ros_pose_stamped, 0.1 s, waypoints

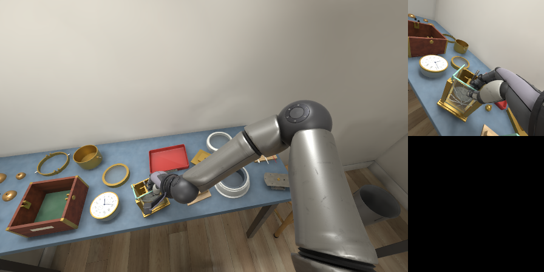R 415 105 132, -4 39 -92, 95 31 9, 0, tips 13 34 104, 20 44 105, 8 44 104, -8 34 50. Base. Camera 128 -15 691, 66 -12 -74, -18 -98 0
pose: {position: {x: 0.4152, y: 0.1047, z: 0.1322}, orientation: {x: -0.568, y: -0.799, z: -0.151, w: 0.130}}
gripper: {position: 0.0000}
thumb: {thumb_x: 0.0134, thumb_y: 0.0344, thumb_z: 0.1044}
index: {index_x: 0.0205, index_y: 0.0445, index_z: 0.1048}
middle: {middle_x: 0.0075, middle_y: 0.0442, middle_z: 0.1045}
ring: {ring_x: -0.0084, ring_y: 0.0337, ring_z: 0.0505}
base: {forward: 0.0000, left: 0.0000, turn_left: 0.000}

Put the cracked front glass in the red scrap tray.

pose: {position: {x: 0.4158, y: 0.1050, z: 0.1367}, orientation: {x: -0.568, y: -0.798, z: -0.151, w: 0.130}}
thumb: {thumb_x: 0.0159, thumb_y: 0.0599, thumb_z: 0.0914}
index: {index_x: 0.0173, index_y: 0.0336, index_z: 0.0999}
middle: {middle_x: 0.0041, middle_y: 0.0345, middle_z: 0.0988}
ring: {ring_x: -0.0083, ring_y: 0.0288, ring_z: 0.0550}
base: {forward: 0.0001, left: 0.0000, turn_left: 0.000}
